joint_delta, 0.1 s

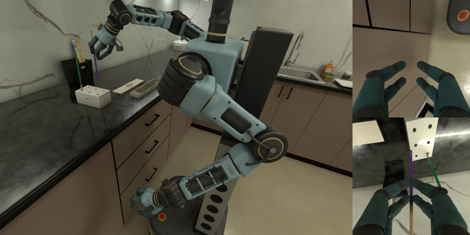R joints 111 20 -93 91 77 -75 -12, 578 1 1078, 59 12 -80, 2 99 16, 0, tips 19 -7 131, 19 5 131, -19 10 131, -19 -9 131. L joints -67 -14 20 119 66 -26 -71, 166 299 628, 64 -1 -77, -77 0 -64, 20, tips 19 18 131, 19 -18 131, -19 -18 131, -19 18 131. Torso joints 646. Base. Camera -65 611 1283, 29 -79 -53, -91 -40 9

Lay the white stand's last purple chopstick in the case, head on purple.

R466620533581593453656500t500503499i500496498m500495498r500505498 L500500500500500500500501t500500500i500500500m500500500r500500500 B500500500
